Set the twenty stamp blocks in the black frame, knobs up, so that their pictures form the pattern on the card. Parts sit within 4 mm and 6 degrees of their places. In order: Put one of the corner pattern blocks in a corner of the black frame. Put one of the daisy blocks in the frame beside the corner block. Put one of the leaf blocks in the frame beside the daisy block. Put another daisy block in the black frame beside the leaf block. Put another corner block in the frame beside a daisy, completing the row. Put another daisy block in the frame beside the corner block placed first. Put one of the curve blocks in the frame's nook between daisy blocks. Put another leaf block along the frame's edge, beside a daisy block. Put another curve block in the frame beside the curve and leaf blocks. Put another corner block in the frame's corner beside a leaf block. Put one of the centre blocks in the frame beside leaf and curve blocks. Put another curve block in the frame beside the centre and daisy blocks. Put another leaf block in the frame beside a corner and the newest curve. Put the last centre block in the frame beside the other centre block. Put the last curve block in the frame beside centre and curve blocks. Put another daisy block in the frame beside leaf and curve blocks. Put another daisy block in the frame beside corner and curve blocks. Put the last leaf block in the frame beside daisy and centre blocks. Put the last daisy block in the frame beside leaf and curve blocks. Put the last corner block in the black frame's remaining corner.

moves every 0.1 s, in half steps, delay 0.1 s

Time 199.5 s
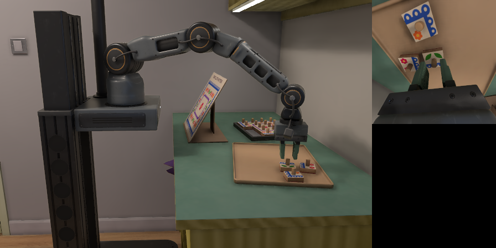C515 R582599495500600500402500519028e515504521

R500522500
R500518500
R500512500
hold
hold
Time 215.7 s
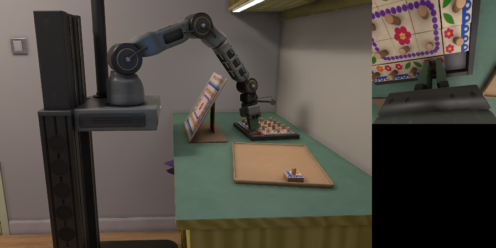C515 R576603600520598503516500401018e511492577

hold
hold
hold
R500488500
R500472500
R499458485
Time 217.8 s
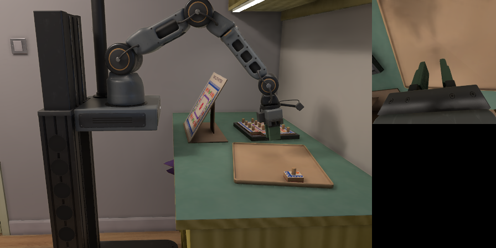C515 R579593528515599501506500400028e512484538

R504500393499504503500
R504500393499506503500
R504500393
R506500391499504503500
R504502399499504503500
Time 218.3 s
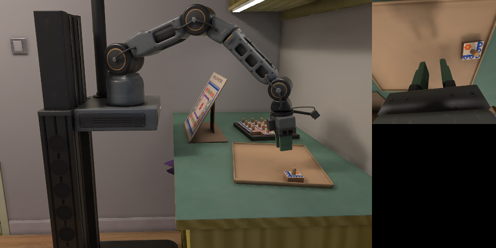C515 R581593498513599500502500400028e511491523

R505508414501506502500
R503514434
R502518455499502503500
R501516477498502501500
R501512491
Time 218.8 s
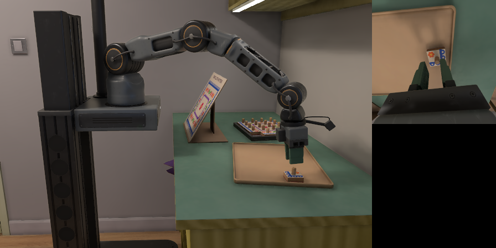C515 R581595477510599500498500400028e511504512

R501506497
hold
hold
hold
hold
R500510500
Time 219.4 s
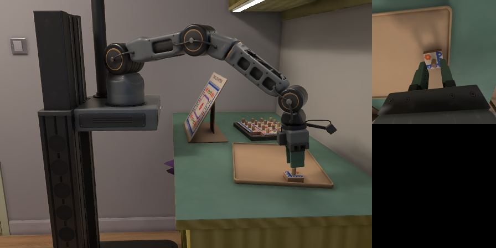C515 R582597476511599500498500400028e511506512

R498520501
R498524501
R500524500
R500518500
R500512500
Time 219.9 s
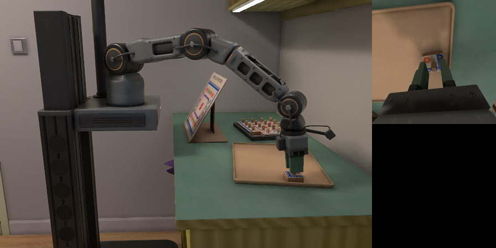C515 R581602476511599500498500400028e512509512

hold
hold
hold
R500500500500500500472
hold
hold
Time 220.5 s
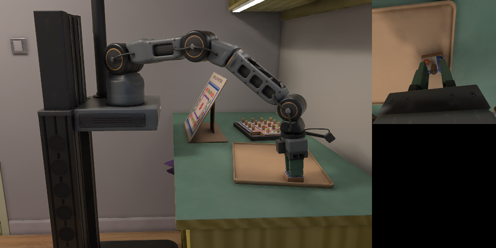C515 R581603476511599499498500400028e512510512

hold
hold
hold
R501488502
R501470502
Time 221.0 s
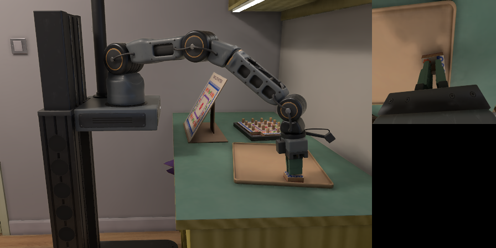C515 R581603476511599500498500400011e512510511

R500450506
R498432513500498500500
R499438540501496502500
R499462578501496502500
R497488604500496500500
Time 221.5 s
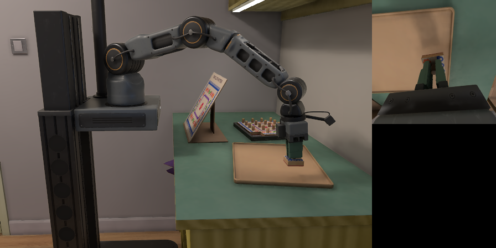C515 R581590480511599500499500400011e511498514

R496498613500494500500
R495500611
R496500609500496500500
R496500609500494500500
R494500609
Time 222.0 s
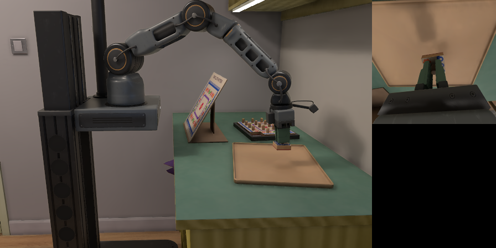C515 R580589510511599500503499400011e511486529

R494500609503496501500
R497500611503494501500
R498498613500494500500
R496500609500496500500
R494500609502496499500
